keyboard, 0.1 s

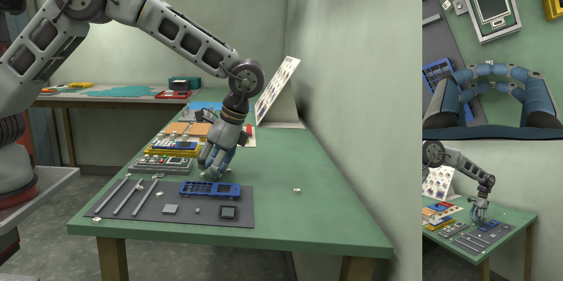R 1 307 697, -31 94 14, 42 0 91, 0, tips 18 -8 130, 18 6 130, -18 12 131, -18 -12 131. Base. Camera 1141, 0 31 95, 100 0 0

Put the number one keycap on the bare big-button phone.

> r7 w3 k2 e7 l2
